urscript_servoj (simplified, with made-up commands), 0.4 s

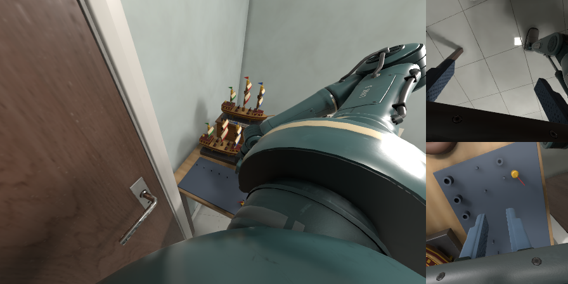R joints 30 108 -70 137 -109 52 29, 211 -398 137, 1 0 -100, -16 99 0, 26. L joints 81 132 -135 136 51 -53 15, 76 426 76, -1 1 -100, -1 -100 -1, 110. Torso joints 486. Base. Head -49 41. Camera 85 -63 621, 49 -57 -66, -75 -66 0
right: servoj([0.5159, 1.8936, -1.2195, 2.3931, -1.9023, 0.9047, 0.5090])
right: rq_move(194)
left: servoj([1.4128, 2.3080, -2.3517, 2.3818, 0.8861, -0.9258, 0.2672])
left: rq_move(0)
set_torso([0.486])
set_base([0.000, 0.000, 0.0000])
set_head([-0.8539, 0.7222])

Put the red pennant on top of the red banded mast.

right: servoj([0.4036, 1.8194, -1.2795, 2.4569, -2.1698, 0.8673, 0.2123])
